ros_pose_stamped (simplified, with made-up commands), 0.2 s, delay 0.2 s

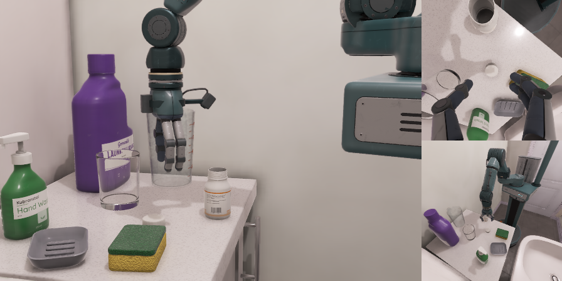R 495 26 124, 0 0 -100, -78 63 0, 58, tips 0 -37 122, 10 35 123, -10 35 123. Camera 34 706 313, 47 -86 -19, -88 -48 0
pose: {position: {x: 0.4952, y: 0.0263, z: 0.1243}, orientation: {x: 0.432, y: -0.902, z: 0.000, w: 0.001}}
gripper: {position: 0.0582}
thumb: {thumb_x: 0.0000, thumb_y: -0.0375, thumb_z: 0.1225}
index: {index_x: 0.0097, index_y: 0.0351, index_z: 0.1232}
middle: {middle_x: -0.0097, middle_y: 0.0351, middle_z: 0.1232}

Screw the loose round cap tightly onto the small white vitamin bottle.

pose: {position: {x: 0.5123, y: 0.0474, z: 0.0610}, orientation: {x: 0.547, y: -0.837, z: -0.001, w: 0.001}}
gripper: {position: 0.0600}
thumb: {thumb_x: 0.0000, thumb_y: -0.0385, thumb_z: 0.1225}
index: {index_x: 0.0097, index_y: 0.0371, index_z: 0.1232}
middle: {middle_x: -0.0097, middle_y: 0.0371, middle_z: 0.1232}
